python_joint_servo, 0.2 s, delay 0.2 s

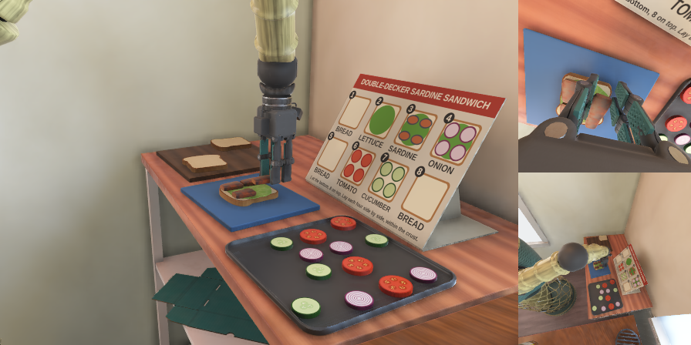R joints 132 21 23 106 -49 -42 51, 728 -191 68, -1 1 -100, -18 -98 0, 31. Torso joints 672. Base. Camera 40 -897 394, 64 70 -32, 74 -67 0
arm.servo_j([2.299, 0.370, 0.395, 1.849, -0.853, -0.735, 0.894])
arm.gripper.move(0.031)
torso.move(0.672)
base.move(0.000, 0.000, 0.000)

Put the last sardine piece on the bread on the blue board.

arm.servo_j([2.295, 0.365, 0.398, 1.847, -0.864, -0.724, 0.915])
